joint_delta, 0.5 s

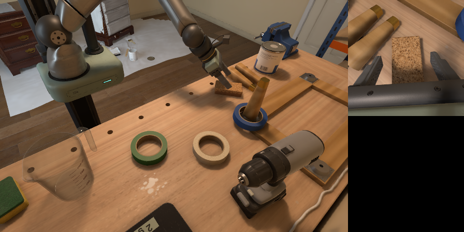R joints 91 -54 123 105 -65 -30 -84, 490 492 62, 51 48 -71, 69 -73 0, 83. Torso joints 534. Camera 884 -93 519, -55 44 -71, 60 80 3

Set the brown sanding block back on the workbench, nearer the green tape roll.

R518444516469557490479500
